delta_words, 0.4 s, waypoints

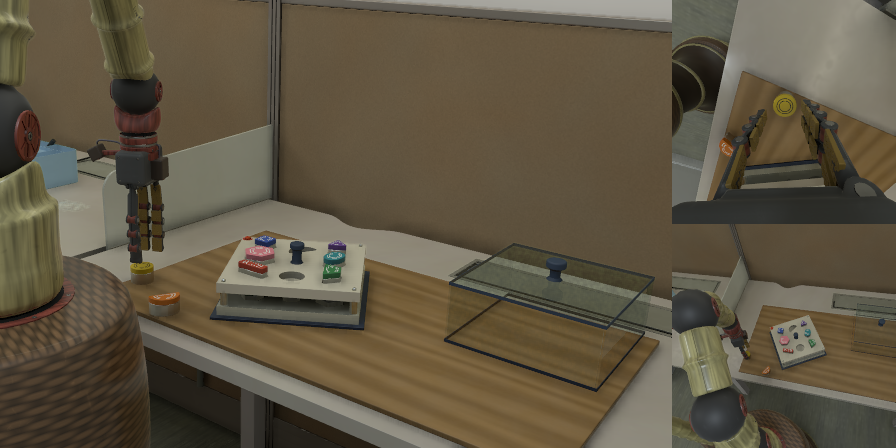R -325 486 1329, 1 100 -1, 17 0 99, 54. Base. Camera 564, 1 31 95, 100 -4 0

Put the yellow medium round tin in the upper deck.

R left 4 down 6 away 2 tipaway 0 B500500500
